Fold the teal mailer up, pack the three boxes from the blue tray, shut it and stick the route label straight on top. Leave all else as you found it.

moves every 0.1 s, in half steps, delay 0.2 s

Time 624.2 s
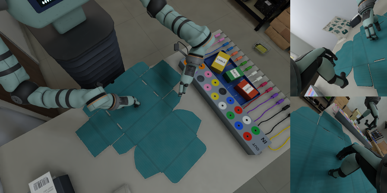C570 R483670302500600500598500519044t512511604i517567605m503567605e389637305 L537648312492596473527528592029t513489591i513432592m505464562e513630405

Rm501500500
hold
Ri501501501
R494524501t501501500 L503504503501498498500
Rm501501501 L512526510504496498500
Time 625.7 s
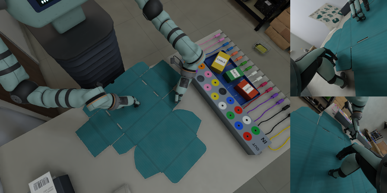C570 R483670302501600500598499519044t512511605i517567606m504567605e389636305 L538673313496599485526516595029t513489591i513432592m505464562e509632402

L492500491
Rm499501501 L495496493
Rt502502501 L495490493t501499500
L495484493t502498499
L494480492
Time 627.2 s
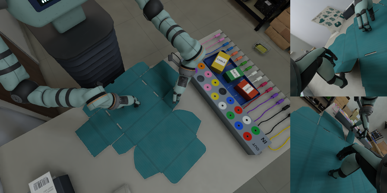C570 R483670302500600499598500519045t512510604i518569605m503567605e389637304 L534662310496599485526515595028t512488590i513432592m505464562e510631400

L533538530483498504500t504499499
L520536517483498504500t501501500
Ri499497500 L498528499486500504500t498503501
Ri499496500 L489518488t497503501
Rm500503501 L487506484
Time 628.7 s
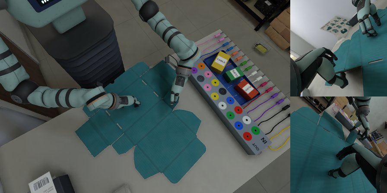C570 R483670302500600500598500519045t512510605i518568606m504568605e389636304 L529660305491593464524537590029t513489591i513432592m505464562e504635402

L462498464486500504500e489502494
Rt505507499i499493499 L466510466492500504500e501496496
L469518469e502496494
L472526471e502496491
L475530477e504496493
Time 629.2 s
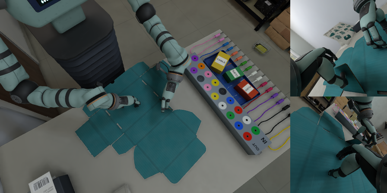C570 R483670302501600500598500519045t512510605i517567605m504568605e389636304 L519660296488588455522547586028t513489591i513432592m505464562e502636400

L481532482e505494494
L487530487t501500500e505494494
Rt505507500i500496500m499502502 L494524492e499498494
Rt505508500 L498514496e497500497
hold
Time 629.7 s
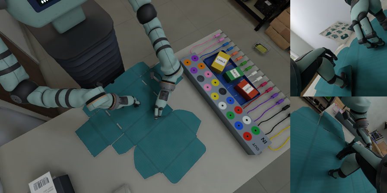C570 R483670302501600500598499519044t513510604i517566605m504568605e389636305 L514668291488588455522547586028t513489591i513432592m505464562e503634398

Ri500497500
Rm499501501
Ri501499500
hold
Ri501500501
hold
Ri501501501 Lt501501500
Rm499500501 L503498500
Ri501502500 L509478508
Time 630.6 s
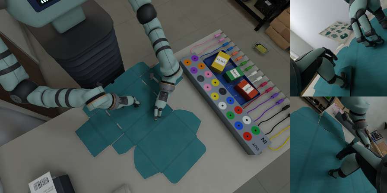C570 R483670302501600500598499519043t513511604i517565605m503569605e389636305 L514669291488589455523546586028t513489590i513432592m505464562e503634398

L519460515
Ri500503500m499499501 L528458523
L533460530
Ri500503500 L537464533503500500500t499500500
Ri500504500m500498501 L540462533507500498500
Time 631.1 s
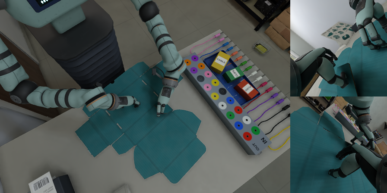C570 R483670302501600500598499519043t513511604i518565605m503569605e389636304 L517662294488589455523546586029t514489591i513432592m505464562e506634401

L535448529507500498500
Ri501504500 L525444520507502498500
L514468509
Ri500504500m500498501 L504492501502500501500
hold
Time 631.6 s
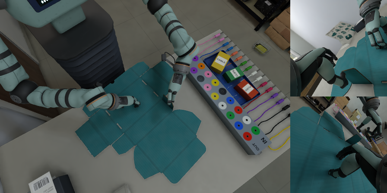C570 R483670302501600499598499519044t513511604i518567605m503569605e389636304 L527649303490591460524541588029t513489591i513432592m505464562e516628408

Rm500497501
hold
Rt504508500i500500501
L503500497
L504500498
Ri500499500
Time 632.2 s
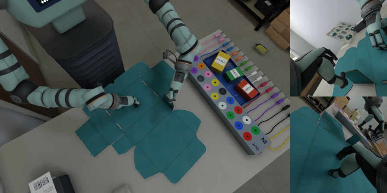C570 R483670302501600499598499519046t513511605i518569606m503568605e389636304 L527649303490591460523541588029t513489591i513432592m505464562e516628408

Ri500499500
Rm500497501 L501500498
hold
Ri500498500 L487498528503500500500
Rt503509500 L468498570507500498500
L456500594507500498500e490518590
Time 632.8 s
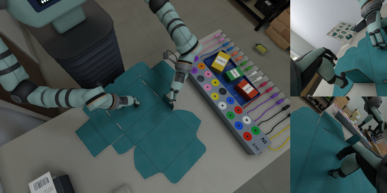C570 R483670302501600500598499519045t513510605i518569606m503568605e389636305 L526649306490591461523541588029t513489591i513432592m505464562e516629411

L453500598508502499500e485516594
Ri500498500 L453500598508502499500e485506594
R494526501i500497500 L454500597508502499500e484498595
L454500597510502500500e480492593
Rt503510499m501498500 L454502597510502500500e476488592
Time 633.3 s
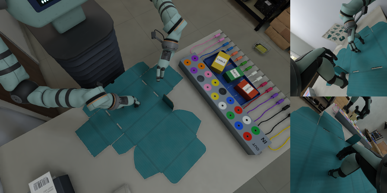C570 R483670302501600499598499519045t513510605i518569606m503568605e389636304 L514649333492594467525534591029t513489591i513432592m505464562e512631437

L462524583504500501500
L472556562496500502500
Ri500496500 L482582537489502504500
L494598513483502504500e435526519
L500588500486500504500e450526500
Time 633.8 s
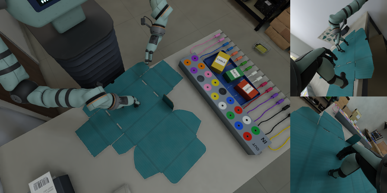C570 R483670302501600499598499519045t512511604i518569605m504568605e389636305 L505660353491594466525535590029t513489591i513432592m505464562e499632457

Ri500495499 L500564497e471518491
Rt504510499 L497536495
Ri500494499 L495518491
Ri500496500 L490506487
L486500483
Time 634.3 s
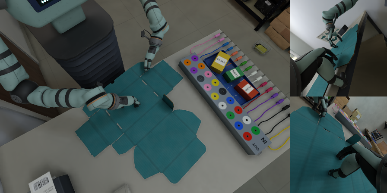C570 R483670302500600499598500519044t512511604i518566605m504568605e389636304 L504675352489591460524541588029t513489591i513432592m505464562e492636457

Ri500498501 L484498482
Ri500499501 L487494484
Rt504510500 L493484489504500498500
Rm500498501 L499472494510500498500
Ri500500501 L499470494513500497500
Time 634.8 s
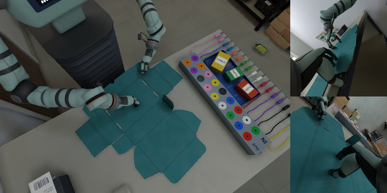C570 R483670302501600500598499519041t514513604i517565605m504567605e389637305 L500674349490592461524540588029t513489591i513432592m505464562e490638454

Rt502506500i501501500 L496472492515500497500
Rt502504500 L492468488513500497500
Rt501503500i501502500 L486460483503500500500t500499500
Rt501502500i501502500m500499501 L478456477493500502500e493508486
Rt500501500i501503500 L472458471489500504500e483512483
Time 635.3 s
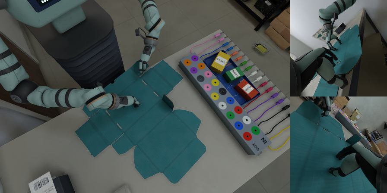C570 R483670302501600500598499519038t514516604i518565605m504567605e389636305 L498665347492595470525531592029t513490591i513432592m505464562e495638451

Rt500500501 L467470468485500506500e477516484
Rt500499501i500504501 L464482465482500506500e469518485
Rm500500501 L462494464483500504500e466518482
Rt499498501 L462504464487502503500e465516479
Rt499497500i500503500 L467514468
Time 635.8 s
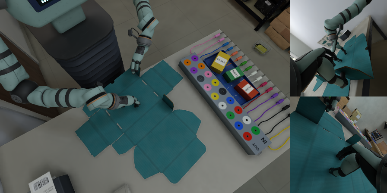C570 R483670302501600499598499519039t514515605i518567605m503567605e389636305 L488659338488590457523544587028t512489591i513432592m505464562e488642446

Rt499496500 L470522470
Rt499495500i500504500m501501501 L476528472
Rt499494501m501501501 L478532477
Rt499494501 L486532483
Rt498493501i499504500 L492528488
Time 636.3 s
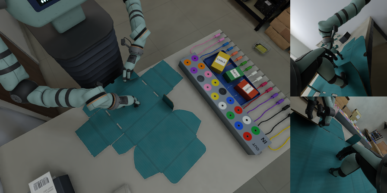C570 R483670302501600500598499519039t514515604i518567605m503567605e389636305 L480665331488588455524547585028t513489591i513432592m505464562e481645440

Rt498492501i499504500 L496518492
Rt498491501m501502501 Lt500501499
Rt498490500i500504500
Rt498490500
Rt498489500 Lt501502500
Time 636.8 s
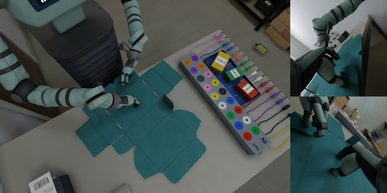C570 R483670302501600500598500518040t513514604i517568605m504566605e389636305 L479669329488589455524546585027t512488590i513432592m505464562e480645439

Rm501503501
Rt498488501i500502501 L500504497
Lt502502500
Rt498487500m500504501
Rt498486500i501502500 Lt502503500
L504490501
Rt498486500 L512468507
L523456516e513494516
Rm499503501 L531458525t501501500e519492524
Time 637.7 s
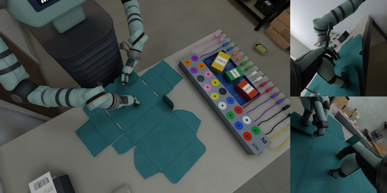C570 R483670302501600500598499518046t512510605i517568605m504568605e389636305 L480666330488589455524546585029t514490591i513432592m505464562e481645440

Rt499492499 L535464529502500501500
Rt500495499 L540466530506500499500t499499500
Rt500498500 L537456528507500498500
Rt501500500i502501500m498503501 L531442523507500498500
Rt501502500 L518454512506500499500
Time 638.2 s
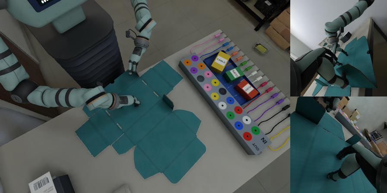C570 R483670302501600500598499519053t511503604i517569605m504568605e389637305 L489654339489590458524544587029t514490591i513432592m505464562e490641446

Rt501503500m498502501 L509480502
Rt501505501i502500501
Rt501507501 L500500497
Rt501508501i501499501
Rt501509501 L532504503504498498500e510494503
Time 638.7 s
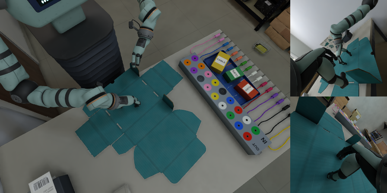C570 R483670302501600500598499519053t512504604i518569605m503569605e389637305 L492649341489591460524542588029t513489591i513432592m505464562e495639447

Rt501510500m500500501 L575508513510494498500e532480511
Rt502511500i501497500 L598510519511492499500e547470515
Rt502512499m500499501 L604510521510492498500e548468514
Rt502513499m500498501 L604510521510492498500e544470510
Rt502515499i501496500 L601510519511492496500e539472503
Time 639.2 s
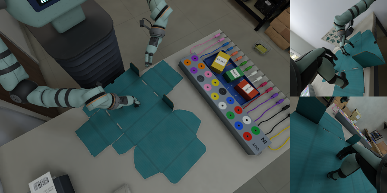C570 R483670302501600500598499519053t512504605i518570605m503570605e389637305 L511651346492594466520535591029t513489591i513432592m505464562e504633450

Rt502514499m500498501 L590526517514492496500
L575548513515492497500
Rt501512499i500496500m500498501 L546572507518496497500
Rt501511500 L517590501521498497500
Rt501509500i500496500m500498501 L499576494515500497500
